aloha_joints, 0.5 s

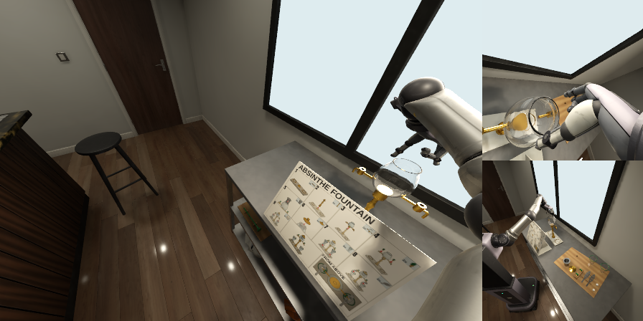R joints 132 49 47 50 78 107 -84, 491 -511 385, 0 0 -100, -37 -93 0, 61, tips 13 -11 103, 13 89 104, 5 37 63, -9 34 56. Torso joints 826. Base. Head 0 41. Camera 135 -3 688, 76 0 -66, 0 -100 0
[2.301, 0.850, 0.822, 0.872, 1.361, 1.865, -1.463, 0.76, 0.013, -0.011, 0.103, 0.013, 0.089, 0.104, 0.005, 0.037, 0.063, -0.009, 0.034, 0.056, 0.826, 0.000, 0.000, 0.000, -0.004, 0.714]

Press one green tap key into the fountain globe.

[2.421, 0.955, 0.795, 0.964, 1.279, 1.792, -1.587, 0.66, 0.013, -0.005, 0.104, 0.013, 0.085, 0.105, 0.005, 0.036, 0.063, -0.009, 0.034, 0.056, 0.826, 0.000, 0.000, 0.000, -0.004, 0.714]
